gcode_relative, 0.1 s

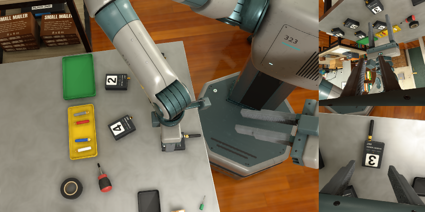R 455 -265 906, 0 0 -100, 88 48 0, 76. L 413 -99 1112, 0 -86 -51, 100 2 -3, 30. Camera 705 -176 1750, -35 -17 -92, -42 91 0

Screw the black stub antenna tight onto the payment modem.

T1 G91 G1 X0.4 Y0.1 Z5.0
